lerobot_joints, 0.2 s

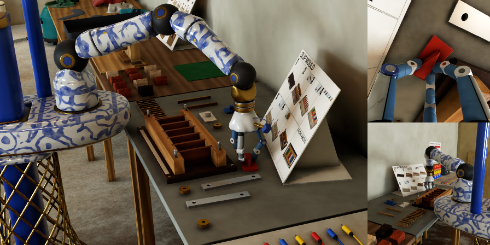R joints 12 67 -44 68 46 62 122, 545 -336 885, 0 0 -100, -100 1 0, 17, tips 0 -22 147, 10 9 144, -9 10 144. Torso joints 595. Base. Camera 174 -1885 1638, 12 92 -37, 99 -15 -7
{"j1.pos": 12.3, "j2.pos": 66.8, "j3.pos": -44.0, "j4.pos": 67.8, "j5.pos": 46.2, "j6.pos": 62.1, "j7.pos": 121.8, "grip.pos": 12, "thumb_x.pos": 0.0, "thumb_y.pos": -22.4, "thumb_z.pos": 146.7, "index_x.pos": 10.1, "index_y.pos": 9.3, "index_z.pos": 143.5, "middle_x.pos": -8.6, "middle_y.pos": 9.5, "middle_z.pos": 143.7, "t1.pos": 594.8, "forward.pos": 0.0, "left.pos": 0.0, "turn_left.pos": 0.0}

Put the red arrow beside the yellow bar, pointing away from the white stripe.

{"j1.pos": 12.3, "j2.pos": 66.8, "j3.pos": -44.0, "j4.pos": 67.7, "j5.pos": 46.2, "j6.pos": 62.1, "j7.pos": 121.8, "grip.pos": 1, "thumb_x.pos": 0.0, "thumb_y.pos": -6.8, "thumb_z.pos": 140.1, "index_x.pos": 4.7, "index_y.pos": -0.7, "index_z.pos": 139.4, "middle_x.pos": -5.3, "middle_y.pos": -0.5, "middle_z.pos": 139.8, "t1.pos": 594.8, "forward.pos": -0.1, "left.pos": 0.0, "turn_left.pos": 0.0}
